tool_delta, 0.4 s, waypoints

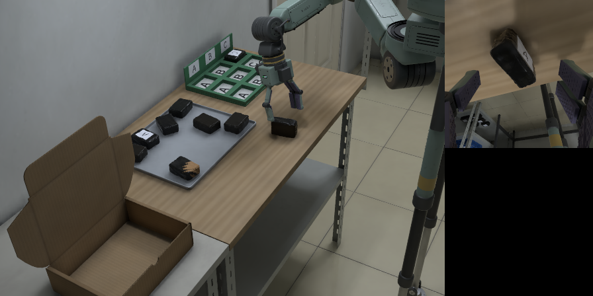R 130 920 1429, 17 96 -23, 80 0 60, 90. Base. Camera 999, -3 59 81, 100 5 0

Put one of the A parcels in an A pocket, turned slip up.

R506511503545457585500 B500500500
